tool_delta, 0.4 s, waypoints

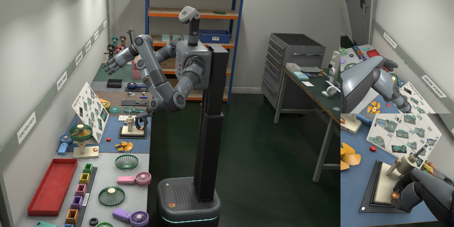R -153 1085 1962, 0 100 0, -93 0 37, 18, tips 16 28 123, 25 63 125, 6 62 124, -14 43 56. L -287 544 1697, -58 53 62, 52 -35 78, 96, tips 17 13 122, 29 -106 123, 6 -107 125, -18 -107 121. Base. Camera 1128, 2 44 90, 100 -4 0

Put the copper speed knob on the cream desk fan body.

R500500500500500500501t500499500i500501500m500501500r500500500 L500500500 B500500500
